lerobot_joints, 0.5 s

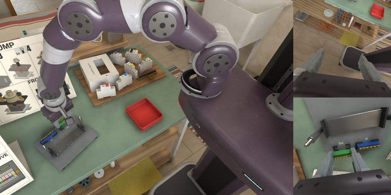R joints 35 58 24 73 -23 19 57, 435 -490 853, 5 -19 -98, 95 32 -2, 47. L joints 34 30 10 131 55 44 16, 315 208 1030, 9 -63 -77, -98 -20 6, 94. Torso joints 805. Base. Camera 430 30 1489, -41 -52 -75, -82 57 5
{"right_j1.pos": 35.5, "right_j2.pos": 57.7, "right_j3.pos": 23.9, "right_j4.pos": 72.6, "right_j5.pos": -22.9, "right_j6.pos": 18.7, "right_j7.pos": 56.9, "right_grip.pos": 50, "left_j1.pos": 34.5, "left_j2.pos": 29.7, "left_j3.pos": 10.4, "left_j4.pos": 131.1, "left_j5.pos": 55.0, "left_j6.pos": 44.0, "left_j7.pos": 16.2, "left_grip.pos": 100, "t1.pos": 805.0, "forward.pos": 0.0, "left.pos": 0.0, "turn_left.pos": 0.0}

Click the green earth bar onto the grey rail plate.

{"right_j1.pos": 35.8, "right_j2.pos": 58.7, "right_j3.pos": 23.8, "right_j4.pos": 72.2, "right_j5.pos": -22.2, "right_j6.pos": 17.5, "right_j7.pos": 56.1, "right_grip.pos": 39, "left_j1.pos": 34.4, "left_j2.pos": 29.8, "left_j3.pos": 10.4, "left_j4.pos": 131.1, "left_j5.pos": 54.9, "left_j6.pos": 44.0, "left_j7.pos": 16.3, "left_grip.pos": 100, "t1.pos": 805.1, "forward.pos": 0.0, "left.pos": 0.0, "turn_left.pos": 0.0}
